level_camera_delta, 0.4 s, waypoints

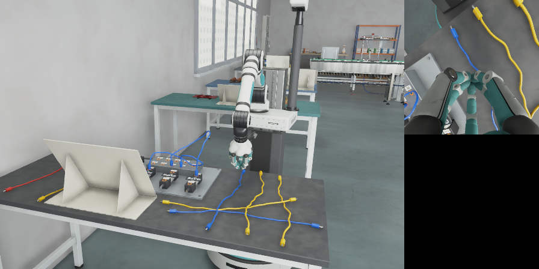R 181 582 1456, 6 94 32, -18 33 -93, 8, tips 0 -15 146, 9 -4 145, 7 9 146, -6 8 146, -9 -4 145. Base. Camera 1499, 0 29 96, 100 -1 0

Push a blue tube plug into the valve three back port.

R505577517500500500492t500501499i499502499m497497498r502497498l501502499 B500500500
